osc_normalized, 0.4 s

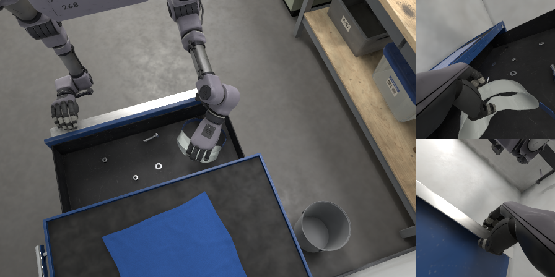R 118 -219 99, 98 1 -21, 21 1 98, 17, tips 15 32 124, 22 63 125, 5 64 125, -12 63 121, -31 60 109. L 311 151 66, 8 -23 -97, -70 68 -22, 34, tips 17 -22 124, 23 -71 125, 5 -71 125, -13 -67 121, -32 -66 109. Base. Camera 755 48 1188, -38 13 -91, 30 95 1

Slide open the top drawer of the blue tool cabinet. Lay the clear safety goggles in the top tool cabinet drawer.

[0.000, 0.000, 0.000, 0.000, 0.000, 0.000, 0.96, 0.000, 0.000, 0.000, 0.000, 0.000, 0.000, 0.000, 0.000, 0.000, 0.000, 0.000, 0.000, 0.000, 0.000, 0.000, -0.002, 0.001, -0.045, 0.000, 0.000, 0.000, 0.53, -0.032, 0.272, 0.115, 0.012, -0.154, 0.045, 0.000, -0.086, 0.026, 0.000, -0.038, 0.005, 0.000, 0.000, 0.000, 0.000, 0.000, 0.000]
